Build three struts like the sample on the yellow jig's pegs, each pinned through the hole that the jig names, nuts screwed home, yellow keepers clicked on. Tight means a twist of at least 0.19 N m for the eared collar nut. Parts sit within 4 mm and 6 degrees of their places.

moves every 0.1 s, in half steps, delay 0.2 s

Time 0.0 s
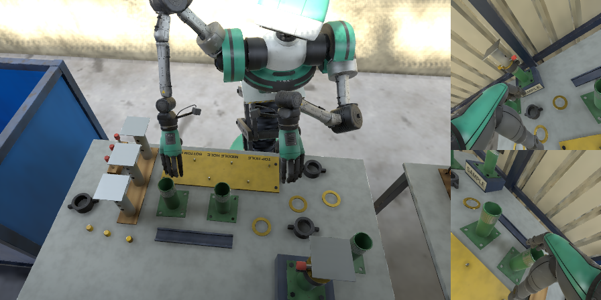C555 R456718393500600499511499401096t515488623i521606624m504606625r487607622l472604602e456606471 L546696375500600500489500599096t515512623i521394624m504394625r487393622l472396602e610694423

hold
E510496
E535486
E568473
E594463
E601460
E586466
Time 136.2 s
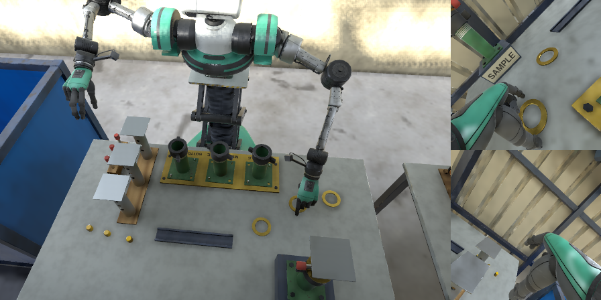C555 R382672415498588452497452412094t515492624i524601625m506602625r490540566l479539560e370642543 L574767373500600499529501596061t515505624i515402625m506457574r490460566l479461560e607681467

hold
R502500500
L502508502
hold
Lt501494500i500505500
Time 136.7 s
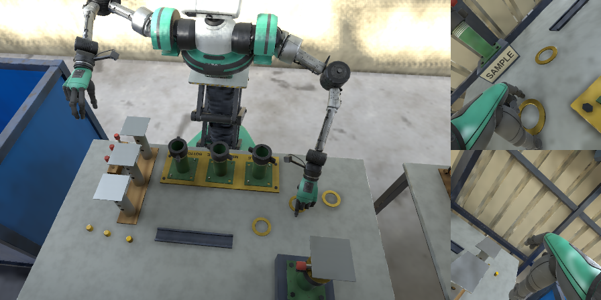C555 R382672415498588452497452412094t515492624i524601625m506602625r490540566l479539560e370642543 L573768373500600499529501596062t515505624i515402625m506457574r490460566l479461560e606681467

Lt501483502i500515502m500500499r500500499l500500499
Lt501467501i501531501m500500497r500500497l500500497
Lt503454496i503542496l501500497
Lt502465496i502531496m500500497r500500497
Lt502476498i502519498m500500497r500500497l501499498
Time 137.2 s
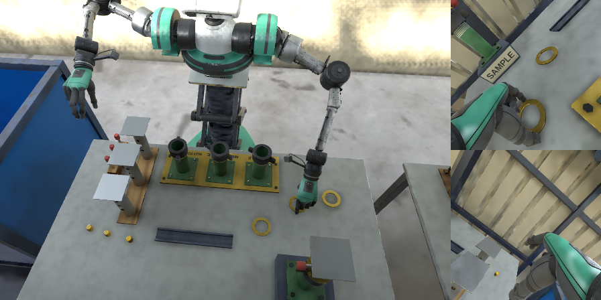C555 R382671415498588452497452412094t515492624i524601625m506602625r490540566l479539560e370642543 L573767373500600499529501596044t515495625i515415627m506457572r490460564l479461557e607681467

Lt501486498i501510498m500500497l501500498
Lt501491499i501505499m500500497r500500497l500500498
Lt501496499i500501499m500500497r500500497l500500498
Lt501495499i500502499m500500497l500500498
Lt501482498i501515498r499499498l500499498
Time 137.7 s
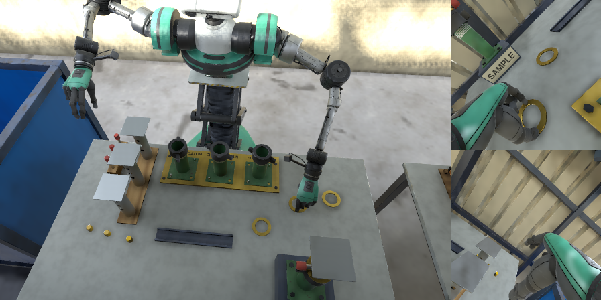C555 R382672415498588452497452412094t515492624i524601625m506602625r490540566l479539560e370642543 L574766373500600499529501596035t515488625i516421626m506456568r490460560l479461555e607681467

Lt502476496i502521496m500499498
L501512504t502474496i502522497r499498499
L503508504t502473495i502523496l500499500
L500502502t502473495i502525495
L500496502t502472494i502526494
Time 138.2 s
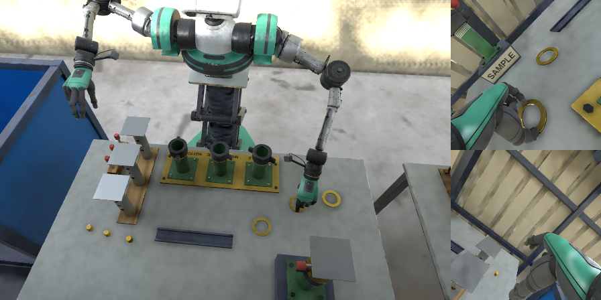C555 R382672415498588452497452412094t515492624i524601625m506602625r490540566l479539560e370642543 L574766373500600499529501596036t515488624i516420626m506455565r490458558l478459552e607680468

L500490502t502471494i502528494r500499499l500500499
L500482500
L500474500t503469493i503530493m500500499
L500470500t503468493i504531493
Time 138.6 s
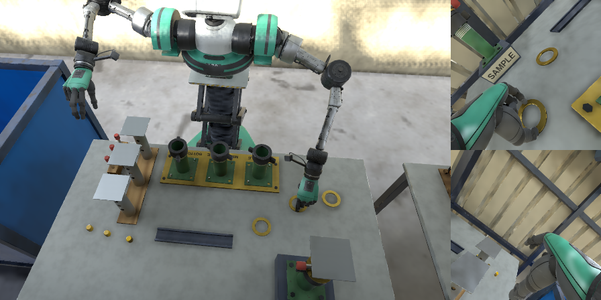C555 R382672415498588452497452412094t515492624i524601625m506602625r490540566l479539560e370642543 L574765373500600499529501596035t515488624i515420626m506455565r490457557l478459552e607680468

L500470500t503467492i504532492
L500470500
L500480500
L500490500
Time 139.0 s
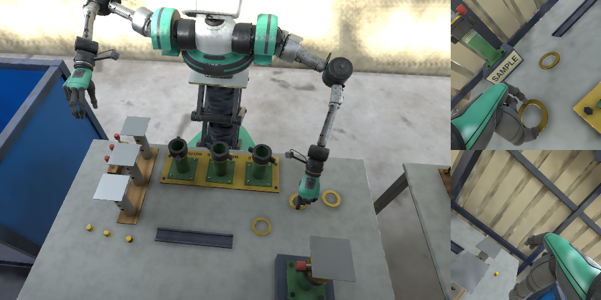C555 R382671415498588452497452412094t515492624i524601625m506602625r490540566l479539560e370642543 L574759373500600499529501596035t515488624i518420626m506455564r490457557l478459551e609678470

hold
L500498500
hold
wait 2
L499482504500504502500t504466492i501533491m500499499r500499499l500499499
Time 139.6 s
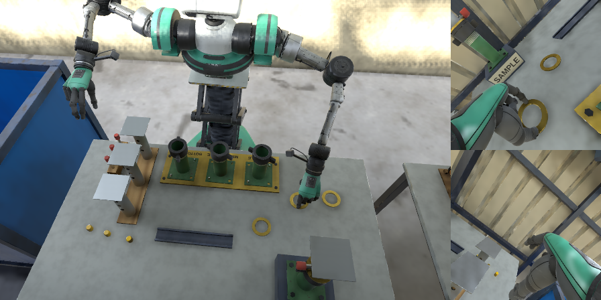C555 R382672415498588452497452412094t515492624i524601625m506602625r490540566l479539560e370642543 L574758373500600499529501596035t515488624i518420626m506455564r490457557l478459551e609677470

L495460509501510504500
L488428516503516506500
L479406525503522506500
L474392530503524508500
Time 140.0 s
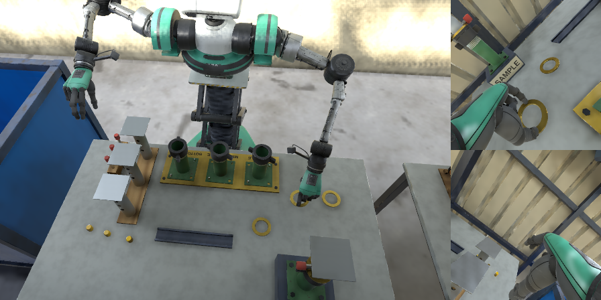C555 R382672415498588452497452412094t515492624i524601625m506602625r490540566l479539560e370642543 L573751375498600500535501594036t516488624i517420626m506455563r490457556l478458551e610675472

L471392534505526507500
L463394540505526507500
L456398545505528507500
L449404550505528507500
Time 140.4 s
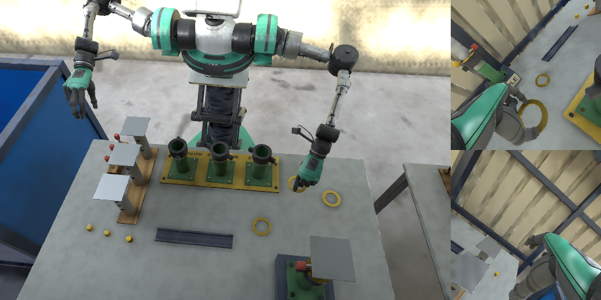C555 R382672415498588452497452412094t515492624i524601625m506602625r490540566l479539560e370642543 L567730382493600502550501587036t516488625i517420626m506454563r490456556l478458551e613669478

L441412553505526507500
L430430560505518505500
L420448566503510504500
L415474569
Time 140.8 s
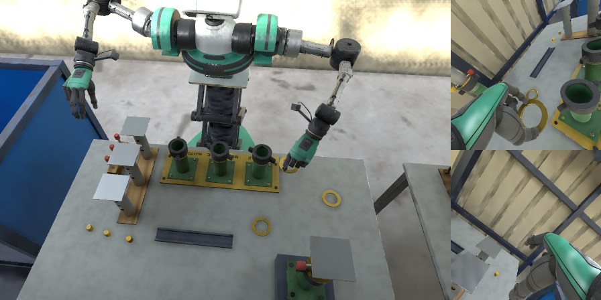C555 R382672415498588452497452412094t515492624i524601625m506602625r490540566l479539560e370642543 L555712392490599506564502577036t516488625i517420626m506454563r490456556l478458551e615665482

L416496564
L432514550502500502500
L456518533
L478514517
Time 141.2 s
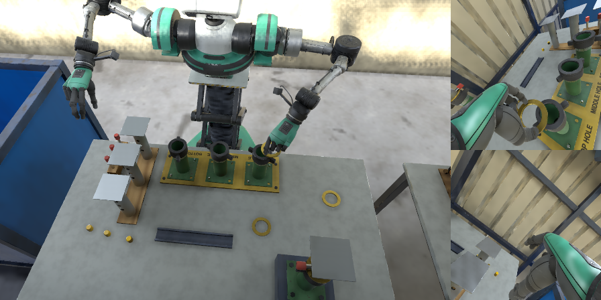C555 R382672415498588452497452412094t515492624i524601625m506602625r490540566l479539560e370642543 L539710405490599507565502576036t516488625i517420626m506454563r490456556l478458551e615664484

hold
hold
hold
L498512500502500502500
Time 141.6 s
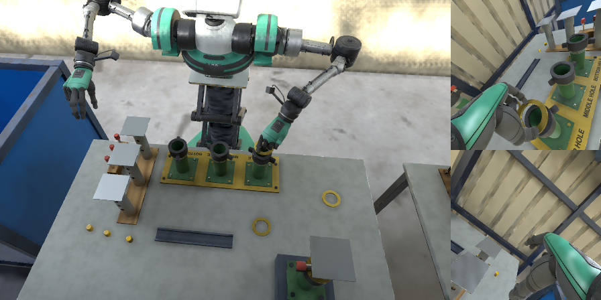C555 R382672415498588452497452412094t515492624i524601625m506602625r490540566l479539560e370642543 L536712407489599507565502576036t516488625i517420626m506454563r490456556l478458551e615665484

L498524500503500504500t505466492
L496530501505500503500
L498528500
L498522500502500502500
L500516500
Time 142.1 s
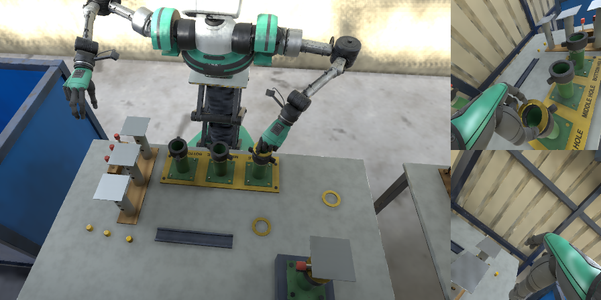C555 R382672415498588452497452412094t515492624i524601625m506602625r490540566l479539560e370642543 L536717407487599510565501576036t517488625i517420626m506454563r490456556l478458551e615666483

L500508500
hold
hold
Lt501482498i500517498
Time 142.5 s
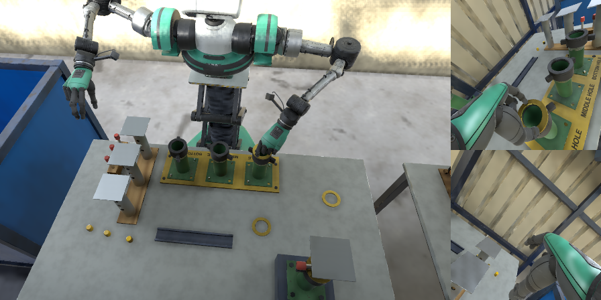C555 R382672415498588452497452412094t515492624i524601625m506602625r490540566l479539560e370642543 L535720407487599510565501576036t517488625i517420626m506454563r490456556l478458551e615666483

Lt500501500i500500499
Li500499500
Lt500502500i500498500
Lt500503500i500497501
Lt500504501i500496501
Lt499512501i500488501m500501504r500502503l501502503
Lt498516500i499484499m500502507r500501503l500501503
Lt497516498i499485498m500502507r500502506l501503504
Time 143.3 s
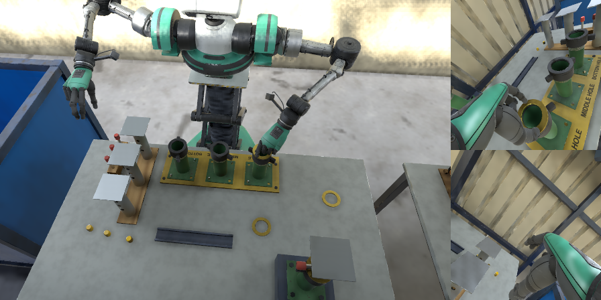C555 R382672415498588452497452412094t515492624i524601625m506602625r490540566l479539560e370642543 L536720407487599510565501576041t517491625i516416627m506455563r490457556l478458551e615666483

Lt499506499i499494499m500501507r500501503l501501505
Lt499500499i499499499m500500505l501500503
Lr500500502l500500503
Ll500500502
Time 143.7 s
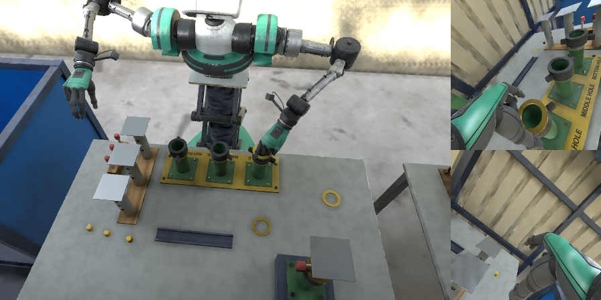C555 R382672415498588452497452412094t515492624i524601625m506602625r490540566l479539560e370642543 L536720407487599510565501576064t515507624i515400626m506457572r490459561l478461556e615666483

Lm500500501r500500502
Lr500500502l501500502
L500498500r500500502
L502482500
L503464493r500501501
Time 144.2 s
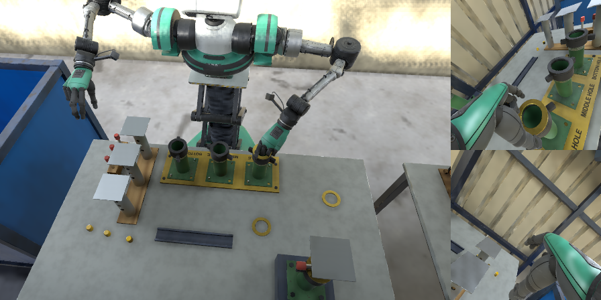C555 R382672415498588452497452412094t515492624i524601625m506602625r490540566l479539560e370642543 L536720407487599510565501576061t515505624i515402625m506457574r490459564l479461559e615666483

L502448469498494498500r500501501
L502446441497488496500
L500466415497484496500e477514437
L498496399497484496500e469518428
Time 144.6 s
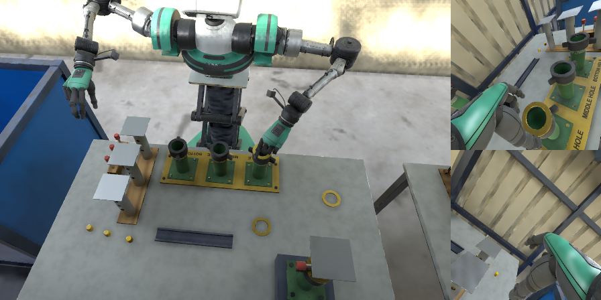C555 R382671415498588452497452412094t515492624i524601625m506602625r490540566l479539560e370642543 L536712403487599509563501578061t515505624i515402625m506457574r490460566l479461560e614667479

L497528395495484495500e466520428
L496550402495484495500e462524433
L497566409495484493500
L496574416495484495500
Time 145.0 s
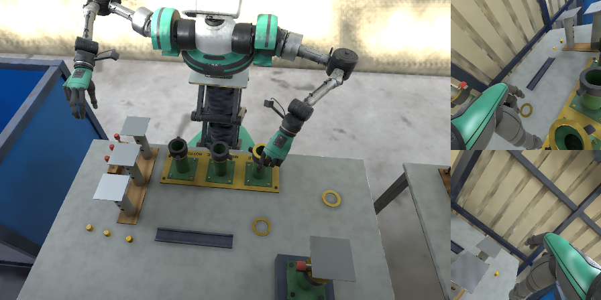C555 R382672415498588452497452412094t515492624i524601625m506602625r490540566l479539560e370642543 L536713384489599506554501584061t515505624i515402625m506457574r490460566l479461560e607671465

L497582422495484495500
L496588426495484493500
L496594432495484493500
L495596438495482493500
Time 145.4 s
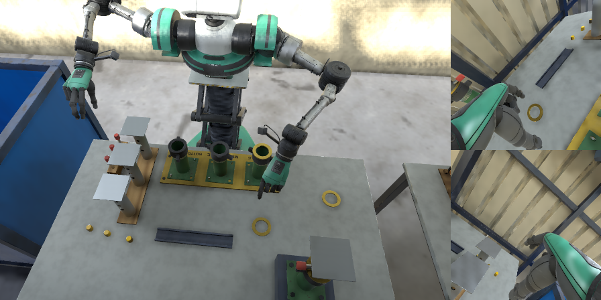C555 R382671415498588452497452412094t515492624i524601625m506602625r490540566l479539560e370642543 L535728367492600503545500589061t515505624i515402625m506457574r490460566l479461560e598677454

L498596444495482493500
L497592450495484493500e447530467
L499574462495488495500
L499552476495492497500
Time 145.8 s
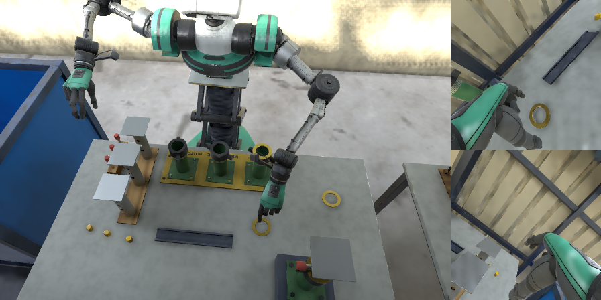C555 R382672415498588452497452412094t515492624i524601625m506602625r490540566l479539560e370642543 L534746354497600501534500594061t515505624i515402625m506457574r490460566l479461560e588684446

L501530490
L499512496498498498500
hold
hold
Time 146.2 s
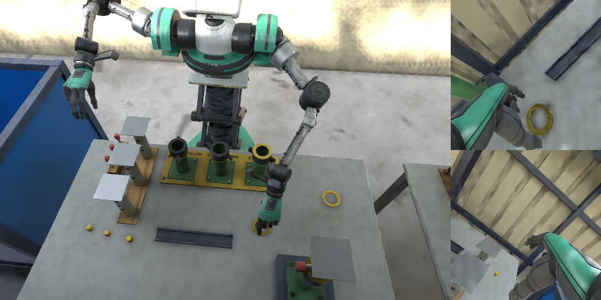C555 R382672415498588452497452412094t515492624i524601625m506602625r490540566l479539560e370642543 L534755349499600499529501596061t515505624i515402625m506457574r490460566l479461560e583687444

hold
L500512500
L500526500
L500540500
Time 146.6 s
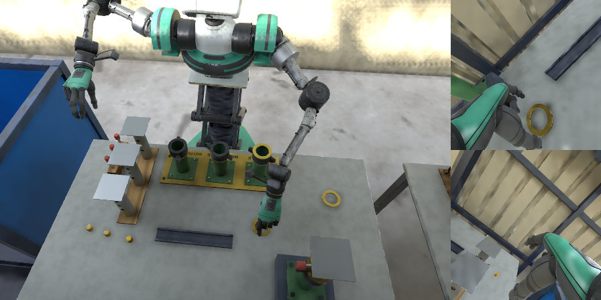C555 R382672415498588452497452412094t515492624i524601625m506602625r490540566l479539560e370642543 L534756349499600499529501596061t515505624i515402625m506457574r490460566l479461560e583687444

L502542500
L502538500
L500530500
L500524500
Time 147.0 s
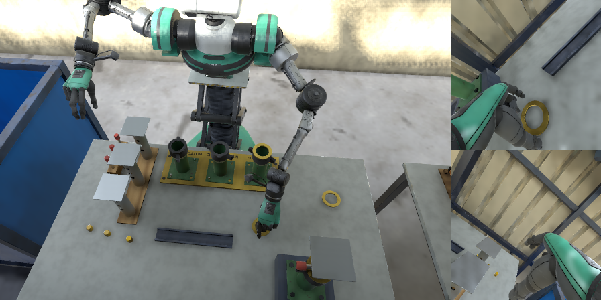C555 R382672415498588452497452412094t515492624i524601625m506602625r490540566l479539560e370642543 L534764349499600499529501596061t515505624i515402625m506457574r490460566l479461560e581690444

L500520500
hold
L500510502
Lt501499501
